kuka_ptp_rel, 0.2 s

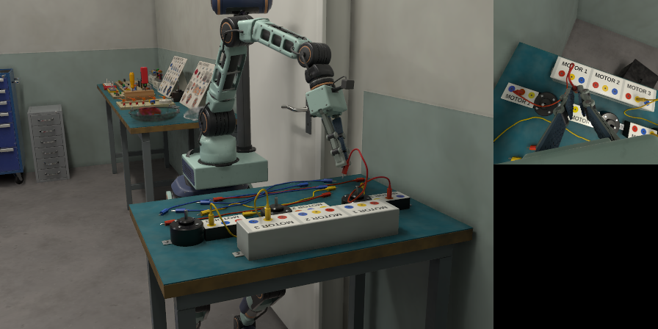R joints -8 26 9 80 -10 47 -16, 679 146 994, 46 6 -88, 53 -82 22, 11. Torso joints 218. Base. Camera 1827 -480 1333, -92 30 -26, 32 95 -2

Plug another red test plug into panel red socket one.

PTP_REL {A1 -2.74, A2 1.35, A3 -1.95, A4 0.29, A5 0.19, A6 -5.00, A7 9.20}
GRIP(0.3)
